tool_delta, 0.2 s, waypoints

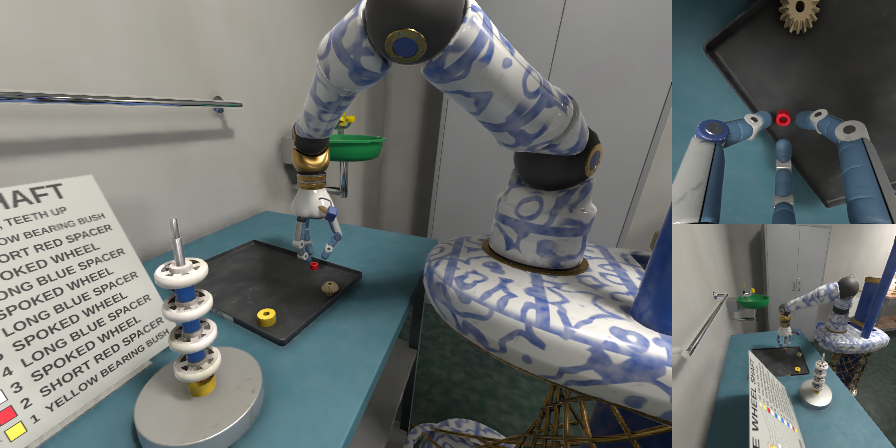R -46 294 634, 1 100 -1, -100 1 5, 30, tips 0 -23 147, 20 11 147, -20 11 147. Base. Camera 338, 0 34 94, 100 -1 0

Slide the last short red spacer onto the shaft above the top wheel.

R501501515500500500500t500500501i500500500m500500500 B500500500
